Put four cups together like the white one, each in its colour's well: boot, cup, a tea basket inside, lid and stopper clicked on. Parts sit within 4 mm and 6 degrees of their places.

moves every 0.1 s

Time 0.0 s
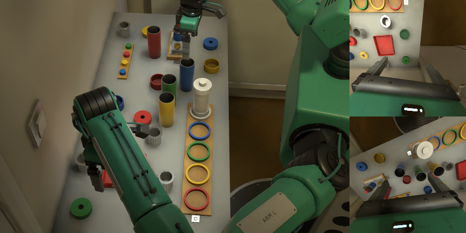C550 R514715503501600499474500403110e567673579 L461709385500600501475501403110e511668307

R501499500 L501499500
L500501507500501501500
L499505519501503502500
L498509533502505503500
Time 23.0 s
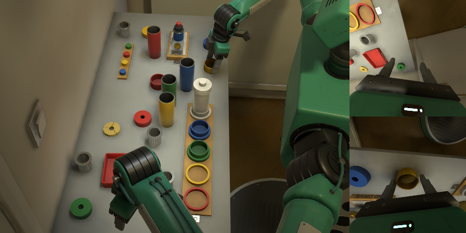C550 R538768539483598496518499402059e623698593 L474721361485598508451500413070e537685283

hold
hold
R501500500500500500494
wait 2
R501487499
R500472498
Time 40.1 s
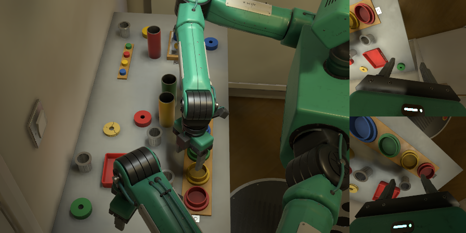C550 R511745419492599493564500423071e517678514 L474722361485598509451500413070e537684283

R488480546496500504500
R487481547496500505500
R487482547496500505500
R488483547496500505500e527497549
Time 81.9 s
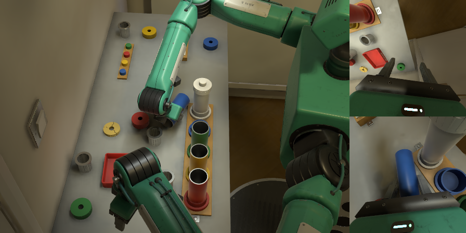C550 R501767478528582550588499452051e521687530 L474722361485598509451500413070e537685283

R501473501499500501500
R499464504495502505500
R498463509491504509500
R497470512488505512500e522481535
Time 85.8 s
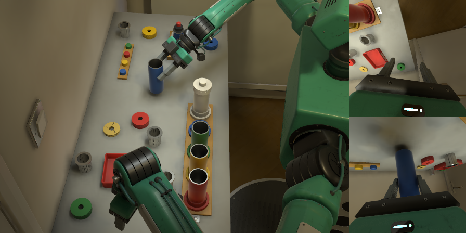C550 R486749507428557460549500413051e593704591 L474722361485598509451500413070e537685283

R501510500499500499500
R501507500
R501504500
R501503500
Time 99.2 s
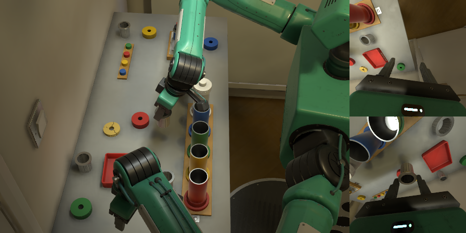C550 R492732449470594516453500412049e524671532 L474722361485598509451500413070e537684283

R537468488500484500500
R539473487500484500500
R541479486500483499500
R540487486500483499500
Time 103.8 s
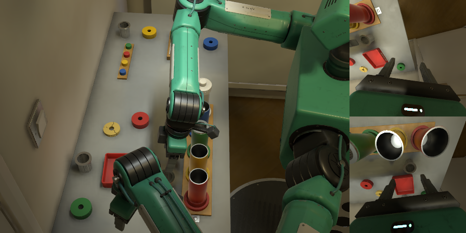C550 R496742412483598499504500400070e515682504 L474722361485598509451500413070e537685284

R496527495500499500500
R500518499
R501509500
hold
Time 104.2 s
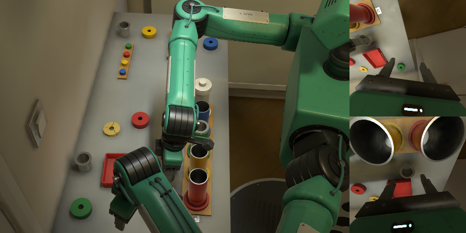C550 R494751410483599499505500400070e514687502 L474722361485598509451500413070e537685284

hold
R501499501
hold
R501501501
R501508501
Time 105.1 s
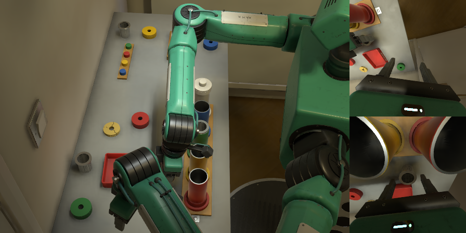C550 R494759410483599499505500400070e514691502 L474722361485598509451500413070e537685283

R501504500
hold
R501500501
R501500501500500500476
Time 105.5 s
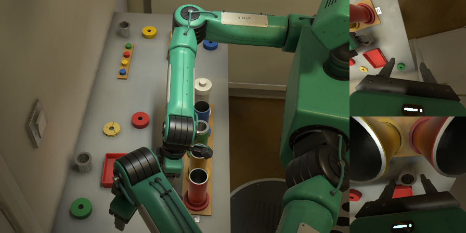C550 R494760410483599499505500400070e514692502 L474722361485598509451500413070e537685283

hold
hold
hold
hold
hold
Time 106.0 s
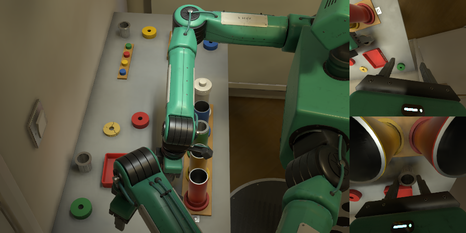C550 R494760410483599499505500400049e514692502 L474722361485598509451500413070e537685283

R501487501
R501472501
R503459501
R505450502
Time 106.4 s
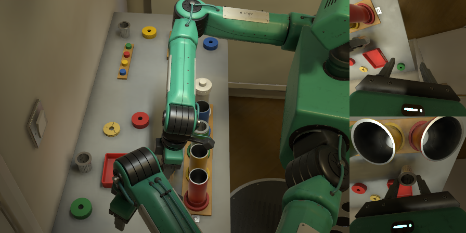C550 R495747410483599499505500400049e514686503 L474722361485598509451500413070e537685283

R507446503500499500500
R510447504500498500500
R517450506500497500500
R525455508500496500500
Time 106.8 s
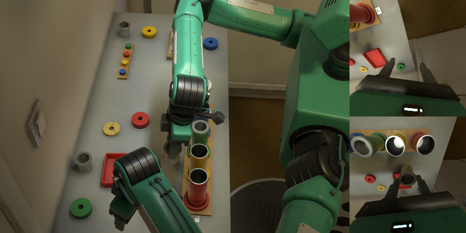C550 R500724412483598498509499400049e516674505 L474722361485598509451500413070e537685283

R536468512500495500500
R544483514500493500500
R537498513500494500500
R525509509500496500500
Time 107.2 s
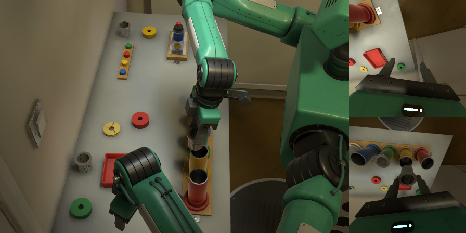C550 R516719418482598496517499401049e519669511 L474721361485598509451500413070e537685283

R513513504
R505510501
R502505501
R502501501500500499500
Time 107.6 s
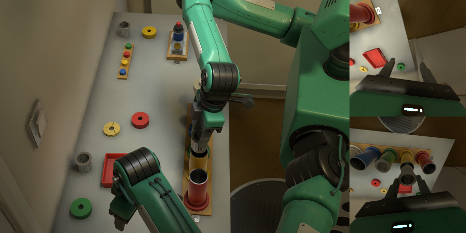C550 R518723418483598496518499402049e518671512 L474722361485598509451500413070e537685283

hold
hold
hold
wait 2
R501505500500500501500
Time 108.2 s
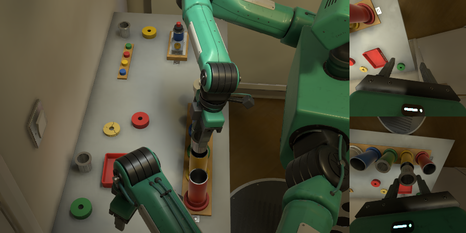C550 R518723418483599496518499402049e518671512 L474722361485598509451500413070e537685283

R501511500
R501518500
R501523501
R501523501
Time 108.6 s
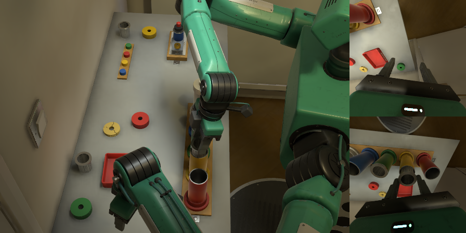C550 R518732418483598496518500402049e517675512 L474722361485598509451500413070e537685283

R501520501
R502514501
R501508501
R501503501
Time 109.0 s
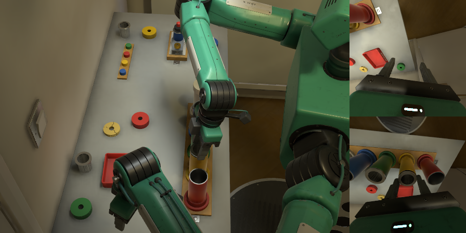C550 R518737418483598496518499402049e516679512 L474722361485598509451500413070e537685283

hold
hold
hold
R501499500500500500513
hold
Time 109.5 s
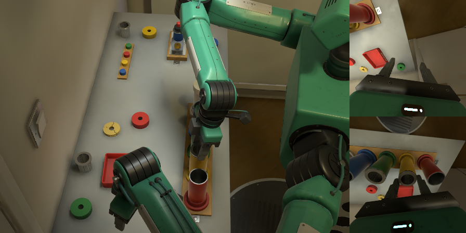C550 R518738418483598496518499402059e516679512 L474722361485598509451500413070e537685283

hold
hold
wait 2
R493491502500500501500
R483483503
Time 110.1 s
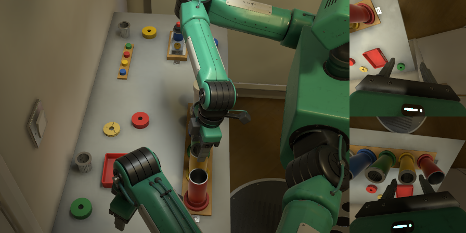C550 R516736418483598496518500402062e517678512 L474722361485598509451500413070e537685283

R469484504500500502500
R456489505499500503509
R450495506499500503500
R449500506499500503500
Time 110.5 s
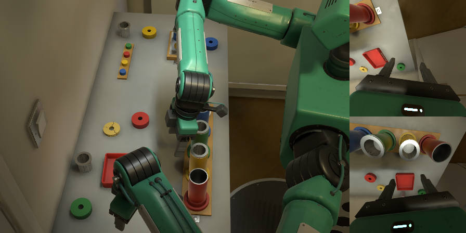C550 R501731419480598496518499402071e517677514 L474722361485598509451500413070e537685283

R449503506499500504500
R449504506500500504500
R449505506500500504500
R449506506499500504500
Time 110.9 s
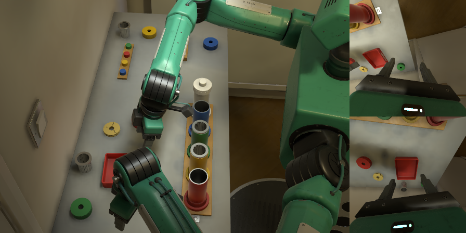C550 R478733422476597496518500402071e516680513 L474722361485598509451500413070e537685283

R450507506499500504500
R450509505499500504500
R450510505499500504500
R451512505499500503500
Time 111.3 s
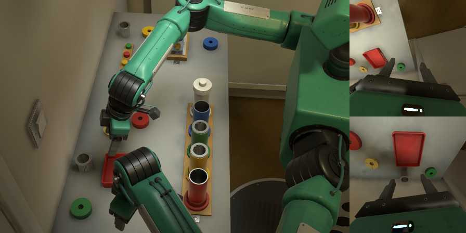C550 R452738425471595494518500402071e515685508 L474722361485598509451500413070e537685283

R452515505499500504500
R455519504500500504500
R467521503500500503500
R481520502
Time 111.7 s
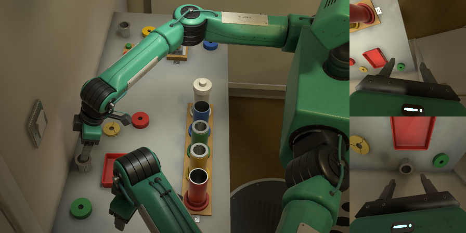C550 R433746426467594494518500402071e513691499 L474722361485598509451500413070e537685283

R492515501
R498509501
R501504500
hold
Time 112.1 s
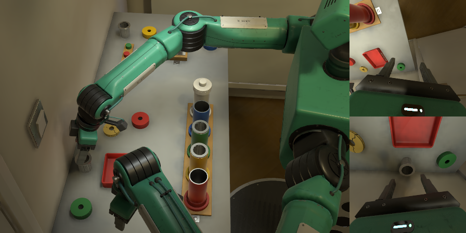C550 R430751427466594494518500402071e513694498 L474722361485598509451500413070e537685283

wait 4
R502498500
hold
hold
hold
R502508501
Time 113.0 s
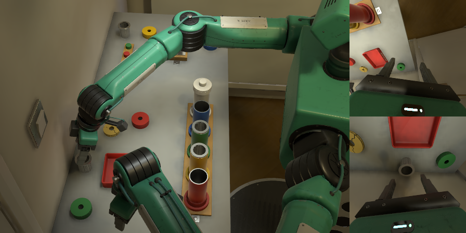C550 R431751426466594494518500402071e513694498 L474722361485598509451500413070e537685283

R502517501
R501517501
R501513501
R502508500
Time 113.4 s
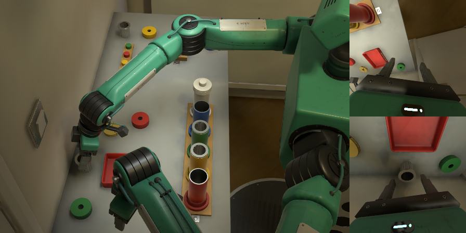C550 R431757427466594494518500402071e513698497 L474722361485598509451500413070e537685283

R502504500
R501501501
hold
hold
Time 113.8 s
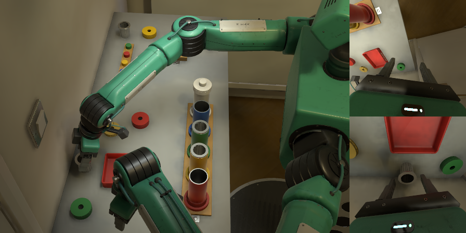C550 R431760427466594494518500402071e513698497 L474722361485598509451500413070e537685283

R502499501500500501476
hold
R501499500
hold
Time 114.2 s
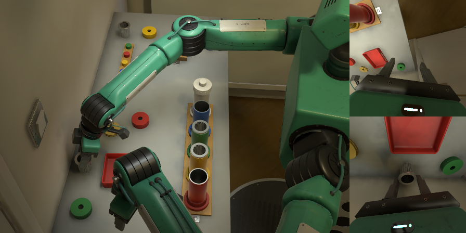C550 R431760427465594494518500402049e513698498 L474722361485598509451500413070e537685283

hold
R502499501
hold
hold
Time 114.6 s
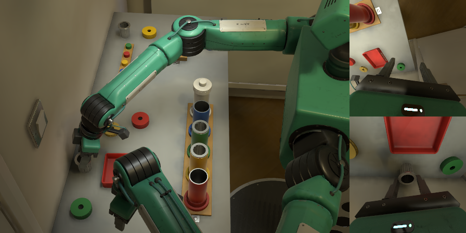C550 R431760427465594494518500402049e513698498 L474722361485598509451500413070e537685283

hold
R503486500
R506472499
R514461496500498501500
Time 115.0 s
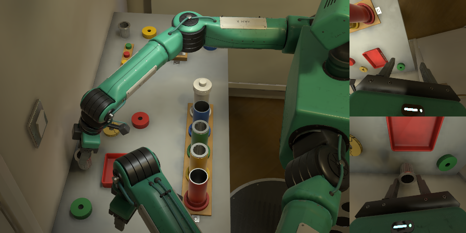C550 R433752426465594494519500402049e513695499 L474722361485598509451500413070e537685283

R524457493500496500500
R533459490500496500500
R539464487500495500500
R543470486500494500500
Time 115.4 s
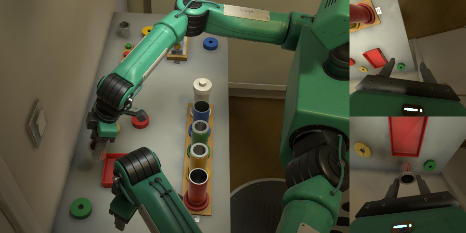C550 R447735421465593491526501403049e514685504 L474722361485598509451500413070e537685283

R546473485500494499500
R548477484500494499500
R549479483499494500500
R550482483499494500500
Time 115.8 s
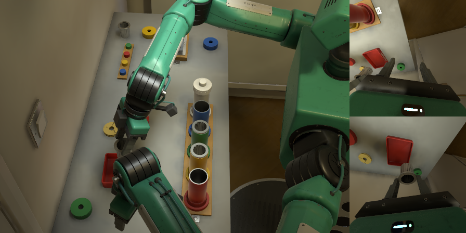C550 R468726413466593487534500406049e516678508 L474722361485598509451500413070e537685283

R551483484500493499500
R551485483500493499500
R551485483500494500500
R552487482500493500500
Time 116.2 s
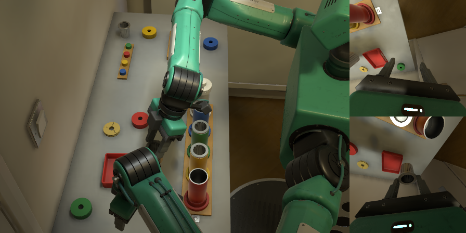C550 R487720407468593485542500409049e517672507 L474722361485598509451500413070e537685283

R551489482500493499500
R552493483500493499500
R550496484500494500500
R540504487500495500500
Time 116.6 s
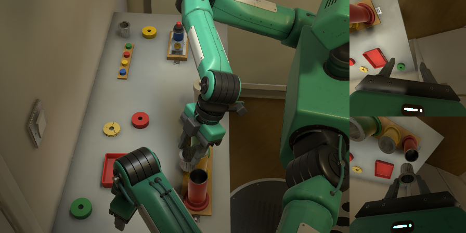C550 R511717398470593481552500415049e518667501 L474722361485598509451500413070e537685284

R527511491500496499500
R514512496
R505509500
R501504501
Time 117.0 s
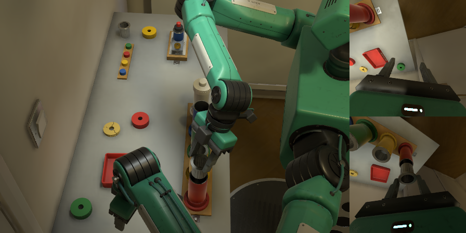C550 R516722397471594481554500416049e517669498 L474722361485598509451500413070e537685284

hold
hold
hold
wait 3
R501505501
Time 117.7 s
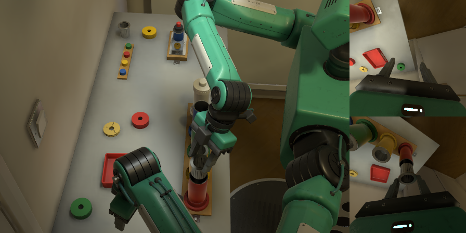C550 R516722397471594481554500416049e517669498 L474722361485598509451500413070e537685284

R501512501
R502519501
R502523501499500501500
R502523501
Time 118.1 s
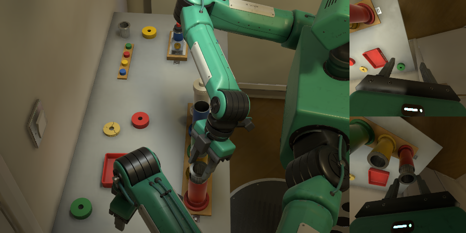C550 R516731397470593480554499416049e516673498 L474722361485598509451500413070e537685284

R501520501
R501514500
R501509501
hold
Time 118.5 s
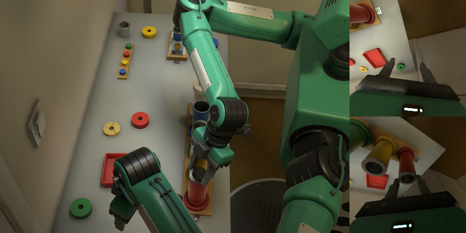C550 R516737397470593480554499416049e515677498 L474722361485598509451500413070e537685284

hold
hold
R501499500500500500513
hold
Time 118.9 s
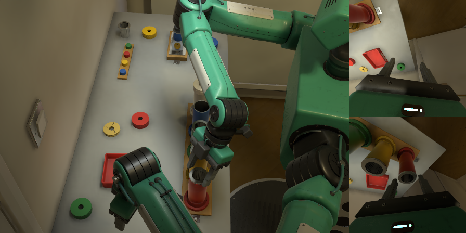C550 R516737397470593480554499416062e515677498 L474722361485598509451500413070e537685284

hold
hold
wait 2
R499488506
R495478513
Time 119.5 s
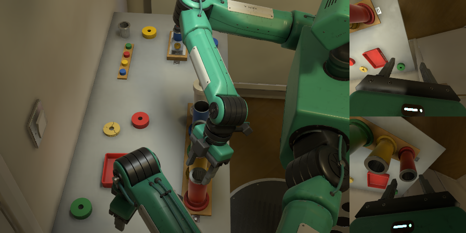C550 R516735397471594480554499416062e515676499 L474722361485598509451500413070e537685284

R486479528
R478488541500500500518
R474497548
R474504549
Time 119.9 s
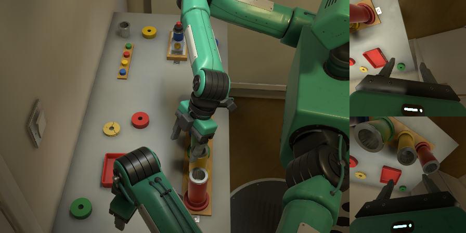C550 R505730416471593480554499416080e518675517 L474722362485598509451500413070e537685284

R475509547
R475512546
R474514547
R474515547501500500500
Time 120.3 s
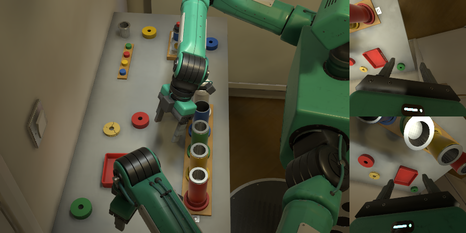C550 R495735434471593480555499416080e524681536 L474722361485598509451500413070e537685283

R475516547
R475517546
R476518545
R476520545
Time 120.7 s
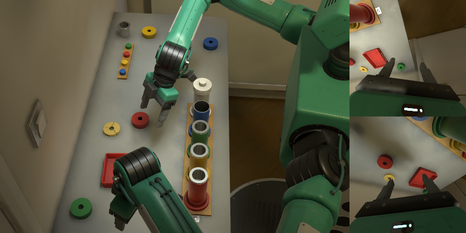C550 R482744456471594480555499416080e532688551 L474722361485598509451500413070e537685283

R477523543
R478526540500500500500
R484526530
R491523519
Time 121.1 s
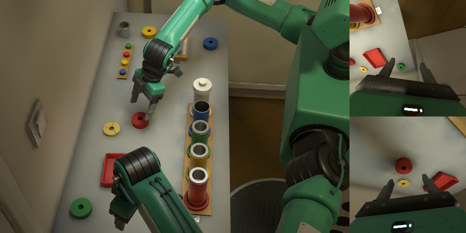C550 R473756472471594480555499416080e539695560 L474722361485598509451500413070e537685283

R496516509
R499510503
R501504500
hold
